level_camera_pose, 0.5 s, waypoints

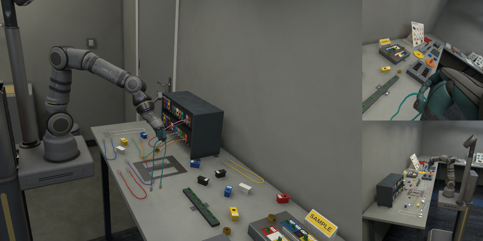R -46 435 915, 24 97 11, 44 0 -90, 0, tips 15 31 90, 16 43 92, 6 38 52. Base. Camera 706, 2 36 93, 100 -5 0
R489609479524597511544500410000t500500500i500500500m500500500 B500500500

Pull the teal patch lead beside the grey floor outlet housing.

R488609479523597511544500410000t501508496i502492494
